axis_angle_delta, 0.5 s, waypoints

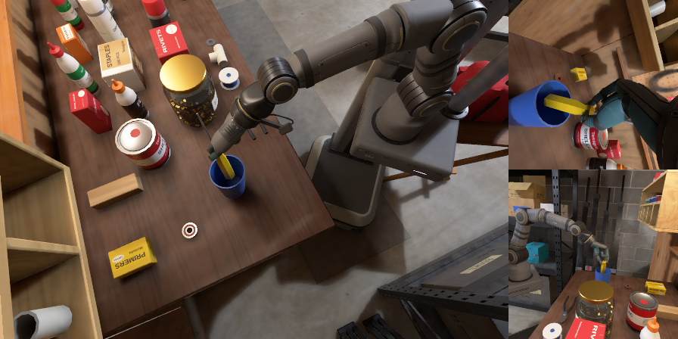R 417 -425 194, 1 -38 -92, 92 -37 16, 9, tips 14 25 104, 14 56 105, 5 38 53. Camera 620 -237 743, -32 -16 -93, -36 93 -4

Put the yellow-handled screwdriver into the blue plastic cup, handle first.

position: 1.4 0.0 -8.1; rotation: 0.37 0.93 -0.02 8.7; gripper: 0.0; thumb: 0.2 1.7 -0.6; index: 0.2 -1.7 -0.6; middle: 0.0 0.0 0.0
